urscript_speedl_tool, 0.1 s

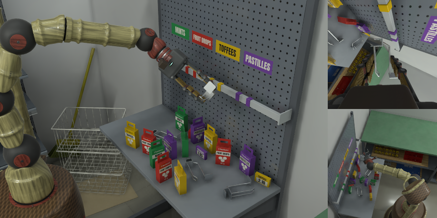R 125 563 1070, 73 57 -39, 62 -78 3, 47. Base. Camera 924, -2 51 86, 100 4 0

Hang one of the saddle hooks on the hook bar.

speedl(in_tool([0.103, 0.049, -0.079, -0.45, -0.42, 0.41]), a=5)
rq_move(184)
set_base([0.000, 0.000, 0.00])
